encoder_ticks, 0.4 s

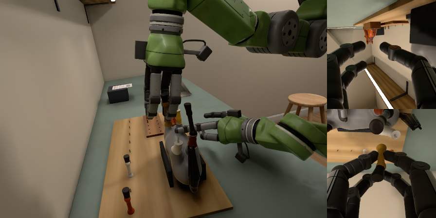R joints -12 29 61 33 120 143 49, 648 -89 205, 21 -2 -98, 9 100 0, 4, tips 18 -11 146, 18 10 147, -18 5 145, -18 -5 145. L joints -29 7 -4 101 73 -56 -138, 492 -209 79, 35 -91 -22, 94 34 8, 21, tips 18 4 145, 18 -33 147, -18 -33 146, -18 107 124. Torso joints 663. Base. Camera 733 260 359, -24 -89 -38, -94 31 -12
1907,2380,2737,2419,3411,3680,2609,4,18,-11,146,18,10,147,-18,5,145,-18,-5,145,1722,2127,2002,3195,2882,1412,480,21,18,4,145,18,-33,147,-18,-33,146,-18,107,124,663,0,0,2048

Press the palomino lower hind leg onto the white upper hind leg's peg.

1870,2384,2722,2428,3403,3681,2635,0,18,5,139,18,-14,134,-18,-14,135,-18,13,135,1726,2129,1995,3179,2901,1409,504,22,18,5,145,18,-33,147,-18,-33,147,-18,106,126,663,0,0,2048
